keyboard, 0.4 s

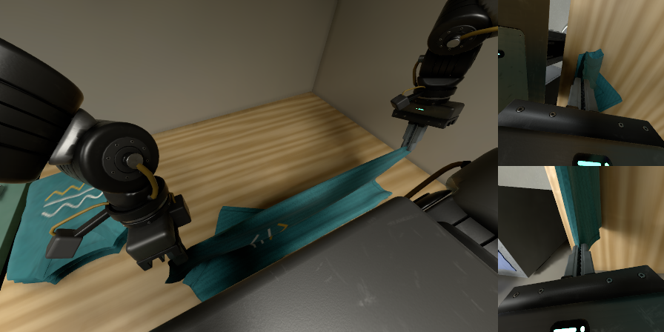R 443 335 348, 13 96 -27, -42 30 86, 3. L -123 334 73, 13 96 -26, -43 29 86, 3. Base. Head -25 51. Camera 1332, 0 77 63, 100 0 0

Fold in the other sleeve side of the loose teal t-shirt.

R> d13 r30 s26 k3 l1 x3 L> d13 r29 s26 k3 l1 x3
